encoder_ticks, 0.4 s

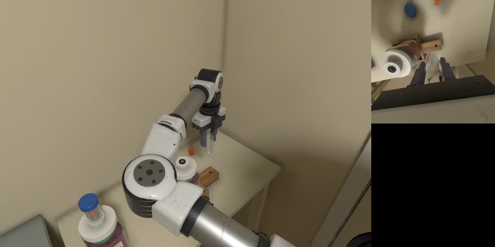R joints -18 102 82 92 78 97 112, 707 -267 207, 1 -1 -100, -15 -99 1, 36. Torso joints 618. Camera 353 218 688, 57 -60 -56, -74 -67 -4
1847,3204,2980,3095,2938,3148,3327,36,618

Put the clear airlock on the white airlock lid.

1752,3260,2898,3084,2874,3228,3401,0,618
